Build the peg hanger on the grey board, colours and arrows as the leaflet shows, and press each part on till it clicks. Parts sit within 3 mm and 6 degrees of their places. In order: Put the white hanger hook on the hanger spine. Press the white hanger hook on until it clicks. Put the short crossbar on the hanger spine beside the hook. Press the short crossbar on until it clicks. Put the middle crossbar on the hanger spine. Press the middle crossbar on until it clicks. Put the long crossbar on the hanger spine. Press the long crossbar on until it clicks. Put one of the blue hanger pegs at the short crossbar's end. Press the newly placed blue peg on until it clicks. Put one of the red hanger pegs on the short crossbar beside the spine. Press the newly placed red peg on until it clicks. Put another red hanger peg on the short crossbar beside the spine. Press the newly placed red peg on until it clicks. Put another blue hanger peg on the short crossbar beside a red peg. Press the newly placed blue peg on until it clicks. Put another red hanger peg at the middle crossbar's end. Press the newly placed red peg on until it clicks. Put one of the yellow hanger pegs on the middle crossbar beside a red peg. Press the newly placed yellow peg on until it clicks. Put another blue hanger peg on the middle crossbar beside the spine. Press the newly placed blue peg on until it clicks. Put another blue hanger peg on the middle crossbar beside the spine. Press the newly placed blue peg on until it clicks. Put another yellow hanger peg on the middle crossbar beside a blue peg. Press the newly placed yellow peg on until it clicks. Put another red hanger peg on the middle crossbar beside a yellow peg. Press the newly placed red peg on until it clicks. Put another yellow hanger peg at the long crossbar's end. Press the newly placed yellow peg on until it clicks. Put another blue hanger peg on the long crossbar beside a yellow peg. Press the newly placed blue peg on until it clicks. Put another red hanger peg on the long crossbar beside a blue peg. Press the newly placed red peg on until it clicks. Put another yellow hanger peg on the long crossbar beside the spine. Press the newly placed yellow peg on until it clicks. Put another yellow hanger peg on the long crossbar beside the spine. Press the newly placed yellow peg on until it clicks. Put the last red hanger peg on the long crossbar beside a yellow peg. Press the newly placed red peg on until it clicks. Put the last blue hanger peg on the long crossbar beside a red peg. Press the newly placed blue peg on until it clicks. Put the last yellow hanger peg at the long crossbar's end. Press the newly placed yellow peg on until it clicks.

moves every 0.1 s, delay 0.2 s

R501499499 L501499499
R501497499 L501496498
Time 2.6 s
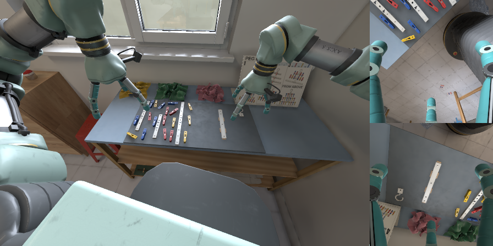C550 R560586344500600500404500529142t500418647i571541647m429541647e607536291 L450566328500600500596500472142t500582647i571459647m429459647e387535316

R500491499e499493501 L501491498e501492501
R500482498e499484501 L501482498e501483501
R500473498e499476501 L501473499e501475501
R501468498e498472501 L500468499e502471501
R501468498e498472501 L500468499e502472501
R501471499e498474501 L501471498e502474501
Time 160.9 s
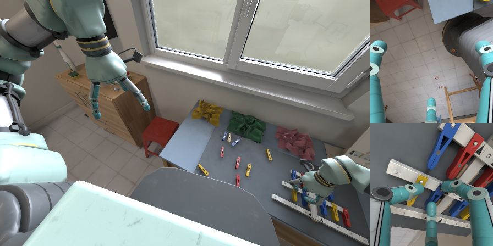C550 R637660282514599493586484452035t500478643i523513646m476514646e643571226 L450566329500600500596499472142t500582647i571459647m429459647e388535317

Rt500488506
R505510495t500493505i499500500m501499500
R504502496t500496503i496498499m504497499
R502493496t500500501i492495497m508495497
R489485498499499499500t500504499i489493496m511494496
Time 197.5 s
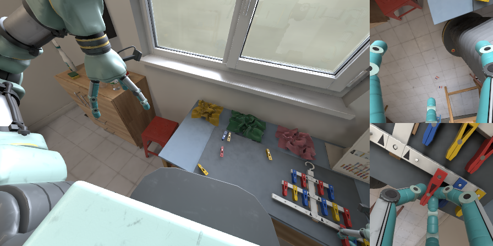C550 R652659242493600504587508452011t500483646i508508644m492508643e639550193 L450565328500600500596500472142t500582647i571459647m429459647e387534316

R499508500
R498510499
R499508499
hold
hold
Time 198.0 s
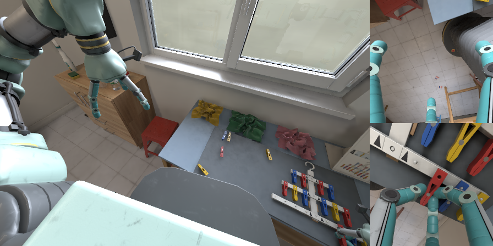C550 R652662242493600505587509451011t500483646i508508644m492508643e640551194 L450565328500600500596500472142t500582647i571459647m429459647e387534316

R499499499500500499500
hold
hold
hold
Rt500507497i498496498m502497498
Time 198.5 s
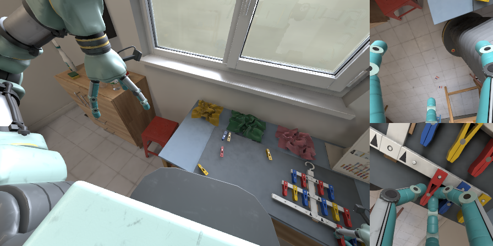C550 R652663242493600504587508451011t500483646i508508643m492508643e640552194 L450565328500600500596500472142t500582647i571459647m429459647e387534316

R498499499t500502499i499499499m501499499
R498498498t500499500i501500500m499500500
R497495496t500498500i502501500m498501500
R498485497t500497500i503501500m497502500
R501477499498500498500t500496499i504502500m495502500
R511479506494500490500t500492500i511504502m490504502
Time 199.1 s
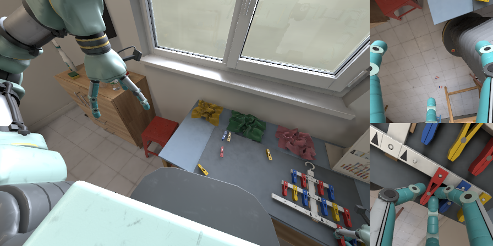C550 R651662241493600504587508451014t500480647i509509644m491509643e640552194 L450565328500600500596500472142t500582647i571459647m429459647e387534316

R520488510489500483500i512504503m489504503
R521497511490500482500i510503503m490503503
R516502508493500487500i506502501
R507507504497500493500
R502512501i502500500
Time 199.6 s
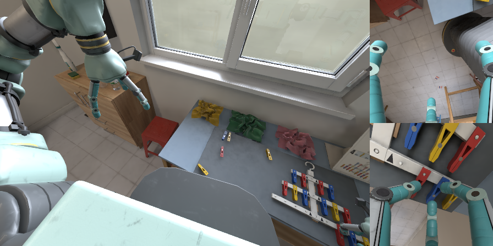C550 R658657244510599493586488451036t500472646i521514646m478514646e640552195 L450565329500600500596500472142t500582647i571459647m429459647e387534316

R499514499m499500500
R500515498
R501514498499500499500
Rt500494504
Rt500491505
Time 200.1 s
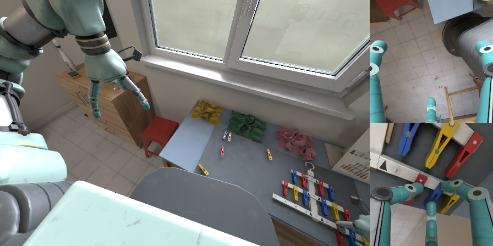C550 R660659245514599493586484451035t500478643i524514646m476514646e642555198 L450565329500600500596500472142t500582647i571459647m429459647e388534317

Rt500489506
Rt500488507
R504510496t500492505i499499500m501499500
R504502496t500495503i496498499m504498499
R503493498498502499500t500500501i491495497m509495497
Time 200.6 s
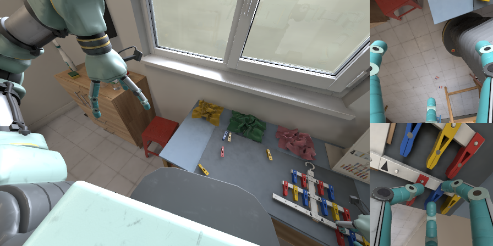C550 R660659245514599493586485451035t500478644i524514646m476514646e643555198 L450565329500600500596500472142t500582647i571459647m429459647e389534317

R498485508499511499500t500503500i489494496m511494496
R490480522500522500500t500506498i491495496m509495496
R480482540502537501500t500496502i506503503m494503503
R474489552502547502500i509505504m491505504
R472496559503554502500e505528544
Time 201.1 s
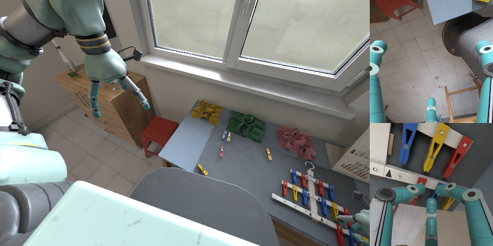C550 R657655250512599490577484438017t500480644i513508642m487508643e640554198 L450564328500600500596500472142t500582647i571459647m429459647e386534317

R471499560503555502500
R472499560504556501500
R471499559504556500500
R471498559504556499500
R470498559504556499500
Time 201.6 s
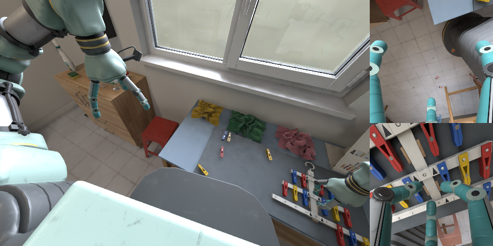C550 R645654276500599490507490401035t500474647i522513647m478513647e643565215 L450565328500600500596500472142t500582647i571459647m429459647e387534316

R470498560504556498500
R470499560504556498500
R470499560503556497500
R471499559503556496500
R470501560502556495500
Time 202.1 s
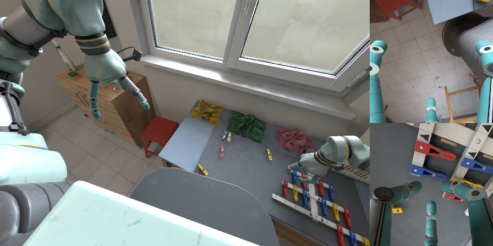C550 R632653303497600497428496430036t500474647i522513647m478513647e639576234 L450565328500600500596500472142t500582647i571459647m429459647e387534316

R471504558501555495500
R474509550501547496500
R480512539501537497500
R488510522501522498500
R495505509
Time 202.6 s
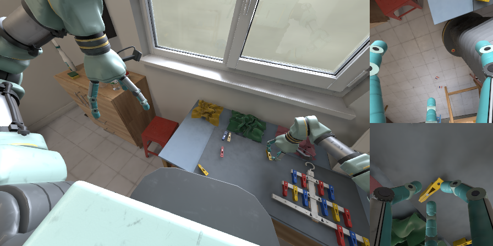C550 R620656328502600499400502504036t500474647i522513647m478513647e629586257 L450565328500600500596500472142t500582647i571459647m429459647e387534316

R500500500500503500500
hold
R500498499500500500500
R500500500t500505500i496498500m504498500
R500505499i495497500m505497500
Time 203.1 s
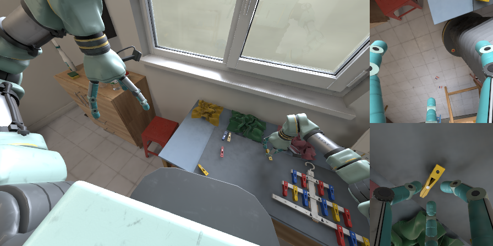C550 R618658332503600499402503518036t500474647i522513647m478513647e624589263 L450565328500600500596500472142t500582647i571459647m429459647e387534316

R501511498t500506500
R500513498t500506500i495497500m505497500
R500510499t500503500i498499500m503498500
R499505499t500504499i495497498m506497498
R500502499t500507497i491495496m509495496
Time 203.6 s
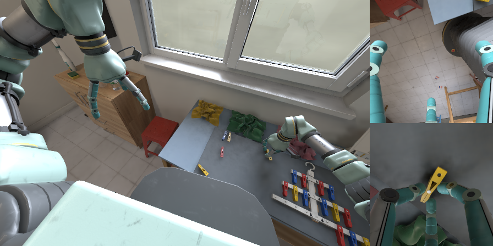C550 R618662332503600499402503518022t500481647i517510647m483510647e623590263 L450565328500600500596500472142t500582647i571459647m429459647e387534316

Rt500509495i489493494m510494494
R500499499i492494496m507494496
R500497499t500510496i495493497m505493497
R500494499t500509497i495494497m505494497
R500488499
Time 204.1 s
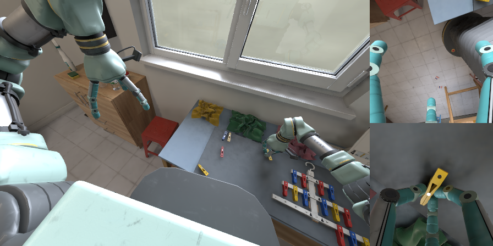C550 R618663332503600499402503518012t500482646i509508644m491508644e623591263 L450565328500600500596500472142t500582647i571459647m429459647e387534316

R500483497500499500500
R503479487500490500500
R507478475500478499500
R512484459501463499500
R514491448500453499500
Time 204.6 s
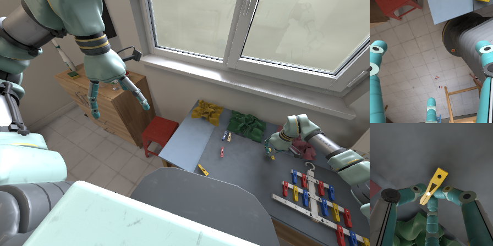C550 R619657330503600499401504512011t500482647i508508644m491508644e625588262 L450565328500600500596500472142t500582647i571459647m429459647e387534315

R517497441500446500500
R517499439500444500500
R517499439500444500500
R517499440501444499500
R517499440501444500500
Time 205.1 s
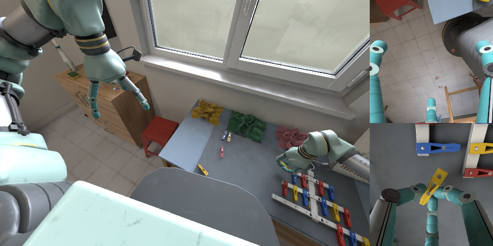C550 R626654307504600503420505441011t500482647i508508644m491508644e637580241 L450565328500600500596500472142t500582647i571459647m429459647e387534316

R517499440501444500500
R517498440501444500500t500510495i497494497m504495497
R517498440501444500500
R517498440501444500500
R517500440501444500500
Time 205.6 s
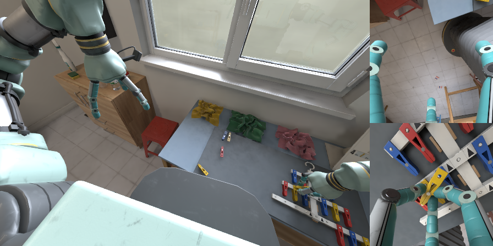C550 R633654281500600507493507400011t500482647i508508644m492508644e642568215 L450565328500600500596500472142t500582647i571459647m429459647e387534316

R517502440501444501500
R517505442501445501500
R515509450501453501500
R511512460501463500500
R506510476500478500500
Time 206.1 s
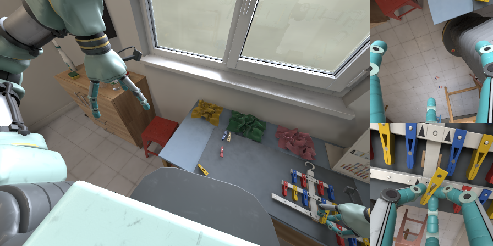C550 R641656255494600506571509430011t500483646i508508644m492508644e641554197 L450565328500600500596500472142t500582647i571459647m429459647e387534316

R502505489500489500500
hold
hold
hold
R499502499500501499500
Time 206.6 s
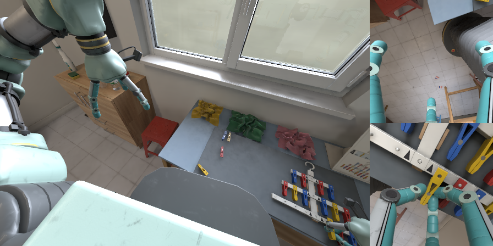C550 R643659246492600504587509451011t500483646i508508644m492508644e640551194 L450565328500600500596500472142t500582647i571459647m429459647e387534316

R498506499
R498508499500501499500
R499507499500500499500
hold
hold
hold
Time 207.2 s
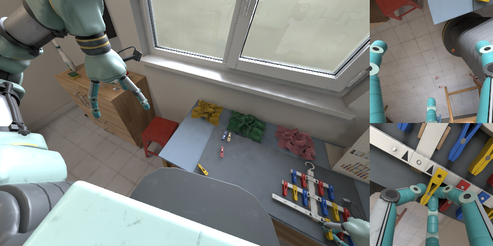C550 R643662246493600504586508450011t500483646i508508644m492508644e640552195 L450565328500600500596500472142t500582647i571459647m429459647e387534316

R499499499t500507497i497496498m503496498
R498500498t500502499i499499499m501499499
R498498497t500499500i501500500m499500500
R498495497t500498500i502501500m498501500
R499485497t500497500i503501500m496502500
